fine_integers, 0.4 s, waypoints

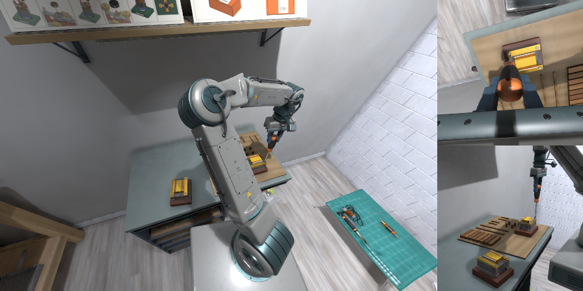R 435 -194 269, 0 -1 -100, 2 100 -1, 31. Base. Camera 2 137 749, 67 -11 -73, -17 -99 0
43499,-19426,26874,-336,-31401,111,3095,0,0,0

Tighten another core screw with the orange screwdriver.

43448,-19440,27087,11553,-29189,88,2140,2,-1,-5
